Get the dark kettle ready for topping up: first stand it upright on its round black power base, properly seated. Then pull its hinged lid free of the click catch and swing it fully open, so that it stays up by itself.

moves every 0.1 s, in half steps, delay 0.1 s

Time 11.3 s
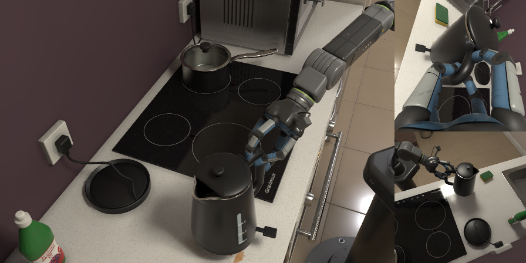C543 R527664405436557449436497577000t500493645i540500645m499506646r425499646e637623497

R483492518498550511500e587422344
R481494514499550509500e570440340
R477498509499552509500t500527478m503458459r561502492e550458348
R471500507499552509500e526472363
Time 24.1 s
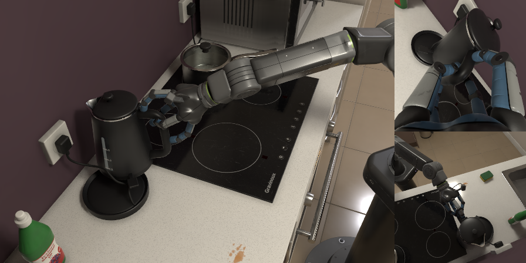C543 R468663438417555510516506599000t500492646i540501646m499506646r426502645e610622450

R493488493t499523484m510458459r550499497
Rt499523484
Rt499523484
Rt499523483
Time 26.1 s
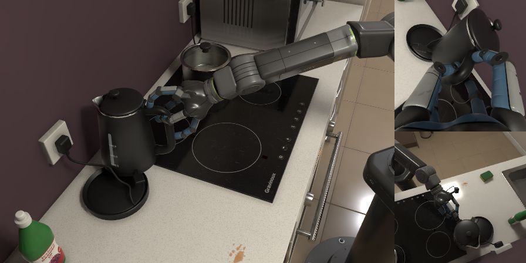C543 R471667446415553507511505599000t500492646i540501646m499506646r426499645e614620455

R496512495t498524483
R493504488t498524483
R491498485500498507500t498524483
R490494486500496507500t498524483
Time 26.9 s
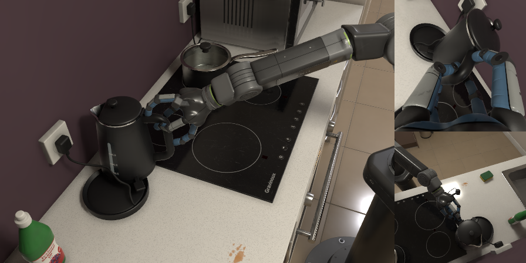C543 R469671443415553503507505600000t500492646i540501646m499505646r426500645e611621456

R486496493502482508500t498524482
R486496493500480507500t498524483
R484496492499480509500t498524482i453498475
R483496493499478509500t498525483i453498476m511460461
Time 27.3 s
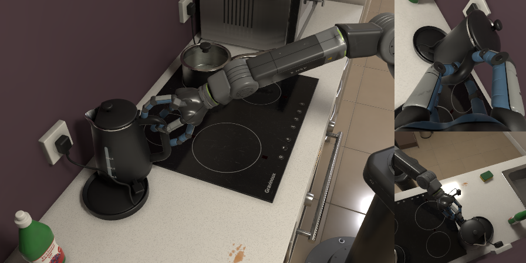C543 R467671442415553496498504600000t500492646i540501645m499505646r426501645e609623460

R482498491499478509500t498525482i452498475
R483496493499480509500t498525482i453498476e472536556
R482496491499482509500t498525482e473536552
R484496492499484509500t498525482i453497476m512460461e473536544
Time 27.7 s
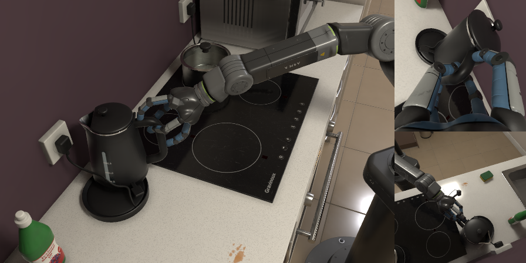C543 R465671440416553487487504599000t500492646i540501645m499505646r426501645e606627467

R485496490499484509500t498525482e474534536
R487496491497486508500t498525482i452497475e478532529
R488496492497486508500t498525482e481526521
Rt498525482i453498476r548498497e486520514
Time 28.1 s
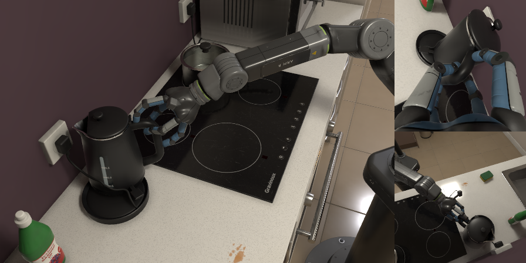C543 R462671439417553481480503598000t500492646i540501646m500505646r426501645e603632474

R493498496t498525482
R496498495t498525482
Rt498525482r548497497
Rt498525482m511460462
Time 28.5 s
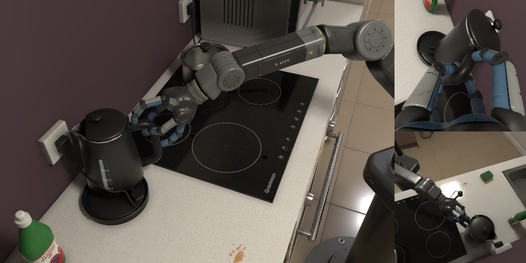C543 R461671438418553478477503597000t500492646i540501646m500505646r426502645e601634475

Rt498525482
Rt498525482r548496497
Rt498525481
Rt498525481m512461462
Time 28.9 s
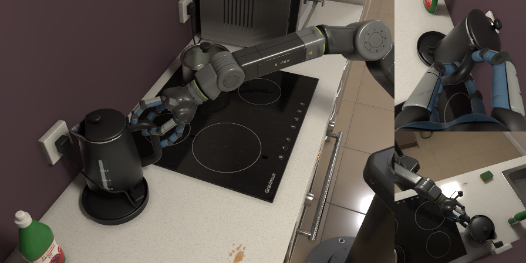C543 R461671438418553478476503597000t500492646i540501646m500505646r426502645e601634475

R500498500496498509500t498526481
R502498504498496511500t498526481
R504498508498492511500t498526481r548496497
R504500512498488511500t498526481
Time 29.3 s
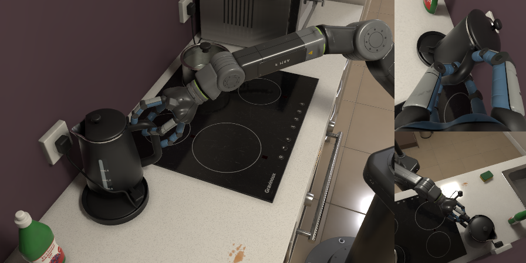C543 R461671438418553478476503597000t500492646i540501646m500505646r426501645e602634475

R503498514498482511500t498526481e491538557
R500498514496476509500t498526481e484552564
R497498515497472508500t498526481i453497476
R493496514497470508500t498526481i453496476
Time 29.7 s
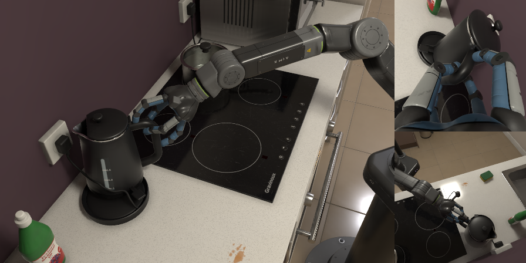C543 R462671440419551472469502595000t500492646i540502645m500505646r426499645e601637482

R492496512497470508500t498526481
R489496509498468506500t498526481i452495475r548500497
R489496509498468506500t498526481i451494474e457582517
R487496508498468506500t498526481m513461463r548501498
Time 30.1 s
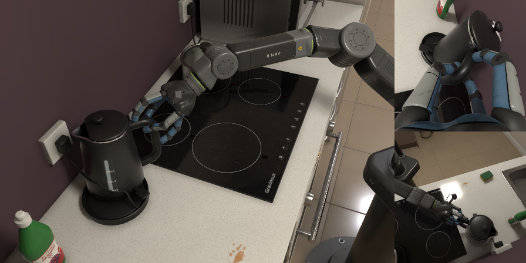C543 R461671441423551461455502590000t500491646i540502645m499505646r426498645e598646489

R487496508497470508500t498526481r548502498
R488496507496470507500t498526481
R491496503496474507500t498526481i451493474
R492498502496476507500t498526481i451493473
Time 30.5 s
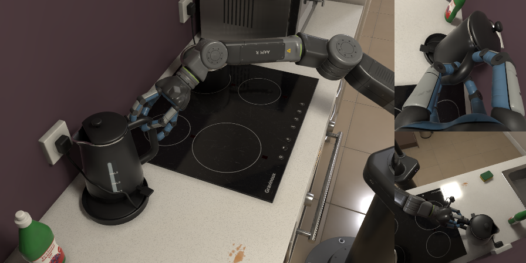C543 R459671443430552450443501582000t500491646i540502646m499505646r426499645e592656489

R494498498496480507500t498526481i452493474
Rt498526481
R498498496t498526481
Rt498526481
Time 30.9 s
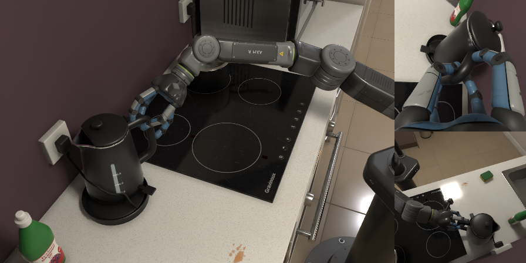C543 R458671443435552444435501576000t500491646i540501645m499505646r426500645e587661484

R499498494494494506500t498526481i452493475r547501498
Rt498527481m513462464
Rt498526481
Rt498527481
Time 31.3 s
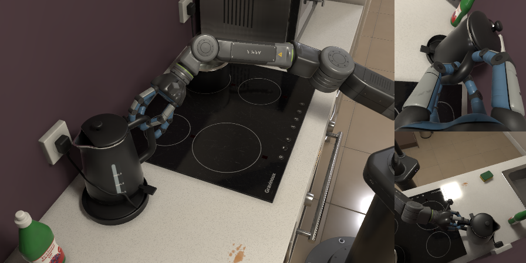C543 R458671443436552443434501575000t500491646i540501646m499505646r426500645e587661483

Rt498527480i452493474
Rt498527480
Rt498527480i452492474
R499496494t498527480
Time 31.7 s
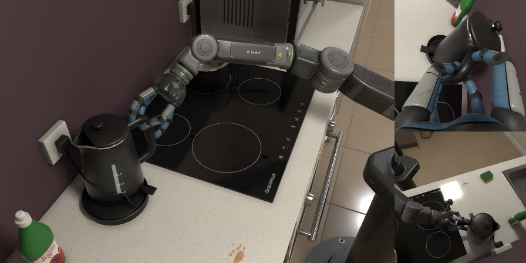C543 R458671443436552443434501575000t500491646i540501646m500505646r426500645e587661483

Rt498527480
Rt498527480
R499494494t498527480
R497494493t498527480
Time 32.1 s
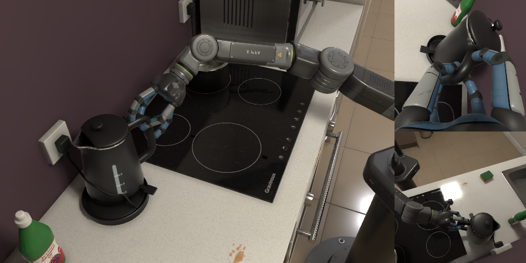C543 R458671443436552443434501575000t500491646i540500646m500505646r426501645e587661483

Rt498527480
R496494492t498527480i451493473m513462465
R496494492t498527480r547499498
R494494491t498527480
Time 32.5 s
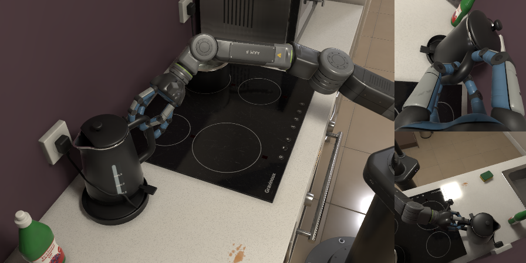C543 R458671443437552443434501575000t500491646i540500646m500505646r426501645e586662482

Rt498527480
R496494492t498527480m514463465
Rt498527480
Rt498527480
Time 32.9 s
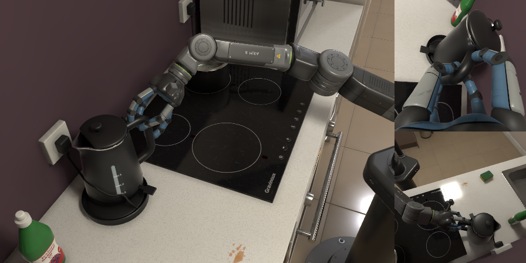C543 R457670443437552443434501575000t500491646i540500646m500505646r426501645e585662480

Rt498527480
Rt498527480r547498498
Rt498527480
Rt498527480
Rt498527480
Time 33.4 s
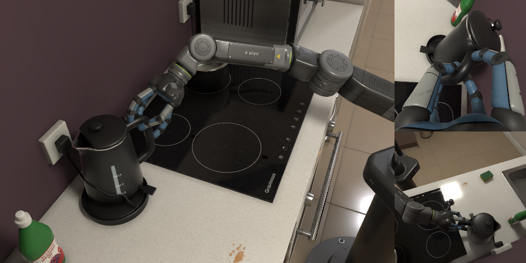C543 R457670443437552443434501575000t500491646i540500646m500505646r426501645e585662480

R497492493t498527480m514463466
Rt498527480
R499490494t498527480i450494472
R499490494t498527480
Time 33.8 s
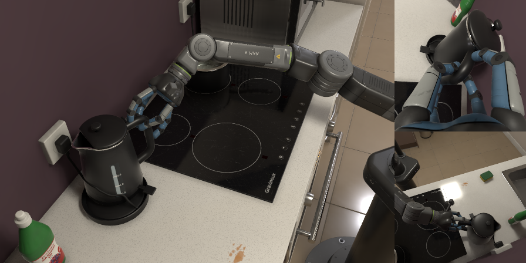C543 R457670443437553443434501575000t500491646i540500646m500505646r426500645e585662480

Rt498527480r547498498
R500488493t498527480
R498488492t498527480r547497498
R499488490t498527480
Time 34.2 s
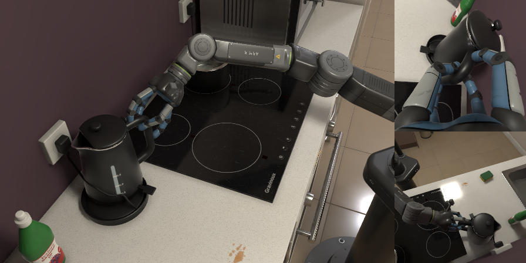C543 R457670443437552443434501575000t500491646i540500646m500505646r426501645e585662479

R499488490t498526480
R499488490t498527480
R499488490t498527480
Rt498528479
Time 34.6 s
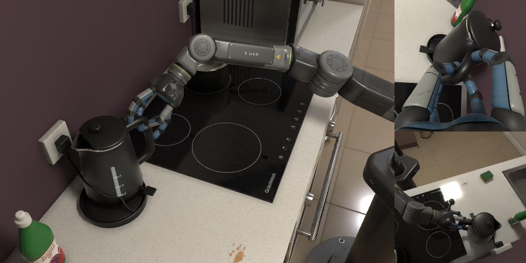C543 R457670442437553443433501575000t500491646i540500646m500505646r425500645e585662479

R499490494t498528479
Rt498528479
Rt498528479r547497498
Rt498528479
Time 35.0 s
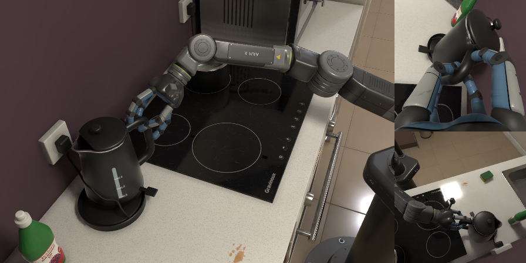C543 R457670441437552443433501574000t500491646i540499646m500505646r425500645e585661479

Rt498528479m514464466
Rt498527479r547496498
Rt498528479
Rt498528479
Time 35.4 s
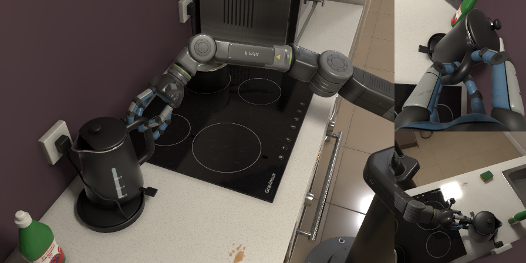C543 R457670441437552443433501574000t500491646i540500646m500505646r425500645e585661479

R499494502t498527480
R499498504488500507500t498527480
R499504509486500507500t498527479
R497508512484500506500t498527479
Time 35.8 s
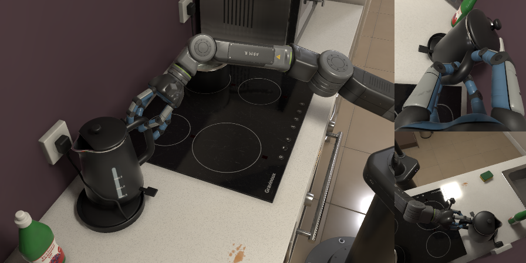C543 R457670441437552443433501574000t500491646i540500646m500505646r425500645e585661479

R497510512484500506500t498528479
R496508509485500504500t498527480m514464467
R498508503487502506500t498527480i451495474
R496508495489502505500t498527479i453495476r547495498
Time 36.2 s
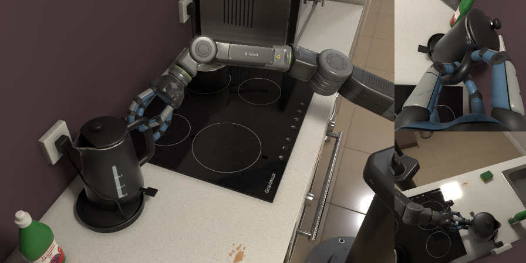C543 R457671443436549441434505575000t500491646i540499646m500505646r426500645e586663482

R495506489t498528479i454496476
R494506487492502504500t498528479i453496476
R495504482493502503500t498527480
R494504479493504503500t498527480r546494498
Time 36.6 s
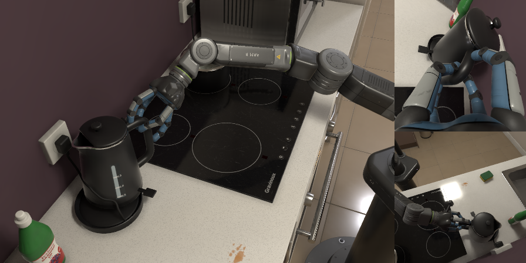C543 R457671442435548441435506576000t500491646i540499646m500505646r426501645e586663484

R494504477t498527480i453497476
R495504475495504504500t498527480r546493498
R493504474t498527480
R493504474494502506500t498527480
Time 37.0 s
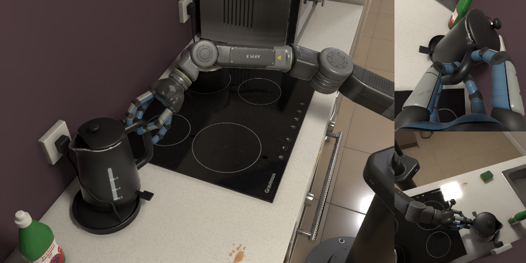C543 R456671440434548442437507578000t500491646i540499646m500505646r426501645e587662483

R493504478492502504500t498527480r546493498
R495504482t498527480
Rt498527480r546492498
R497504491t498527480i453496475
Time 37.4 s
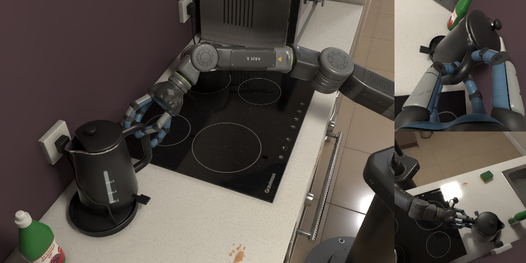C543 R456671437433548444439507579000t500491646i540500646m500505646r426501645e587661482

Rt498527480
R497504493494498506500t498527481i453496476
Rt498527480
Rt498527480
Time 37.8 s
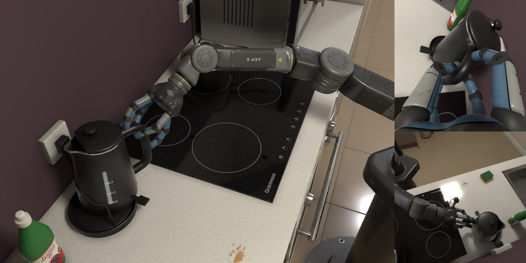C543 R456671436433548444439507579000t500491646i540500646m500505646r426500645e586661482

R498504496t498528479i452496475m514464468
R497504493497498505500t498528479
R499502487501498506500t498527480
R500500478507498507500t498527480i453496476
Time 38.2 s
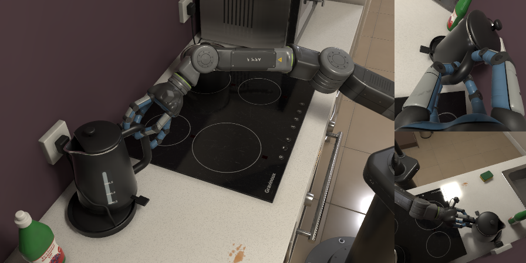C543 R456671436432548444439506579000t500491646i540500646m500505646r426500645e587661482

R502498472512498508500t498528479
R505496467515498510500t498528479i452495475
R506494466515500510500t498528479i451495474
R507492464515498510500t498528479i451494473
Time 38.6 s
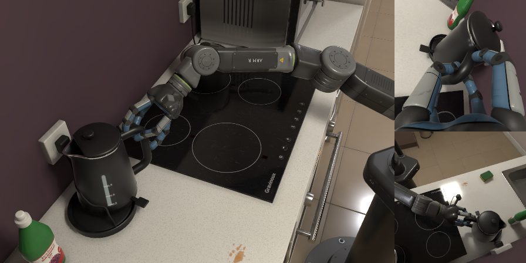C543 R456671434432551448439500580000t500491646i540501646m500505646r425498645e587659481

R506490466515498510500t498528479i451493473r547497498
R504492469513496509500t498528479i451492473
R500494478509494508500t498528479m515464467r547499498
R497498486503490507500t498528479i451491472
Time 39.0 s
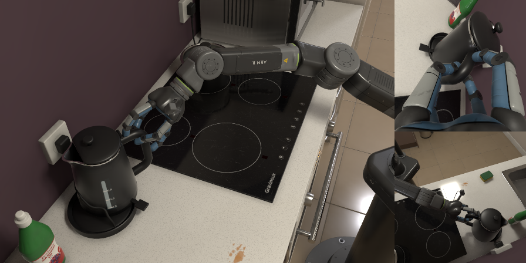C543 R457669429430555454440490579000t500491646i540502646m499505646r425496645e588655478

R494500491497488508500t498528479r547500498
R491502492496486507500t498528479
R491504492494486508500t498528479i452491473r547501498
R489506491494486508500t498528478
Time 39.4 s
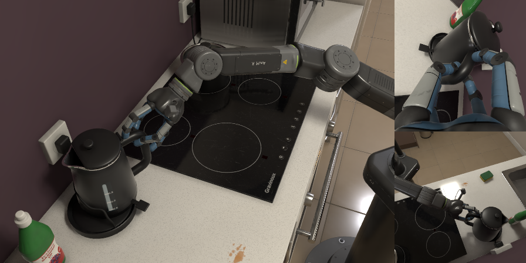C543 R456669428431555453437488577000t500491646i540501646m499505646r425497645e587656476

R490506493493486510500t498528479i451490473r547501498
R489506495492486509500t498527479i452490473r547501498
R491508496491486511500t498527479r547502498
R491508499489488509500t498527479i451490472
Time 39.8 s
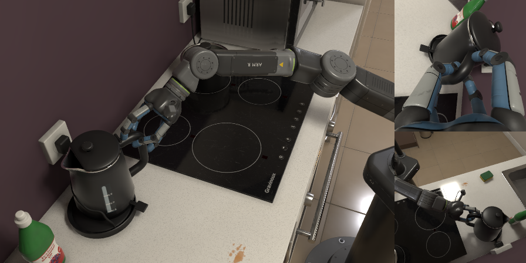C543 R455670427433554449434488574000t500491646i540501646m499505646r425498645e585659474

R493506500489488509500t498528479
R495504497t498528479i452490473
Rt498528479i451490472
R497502493493492507500t498528479m514465468
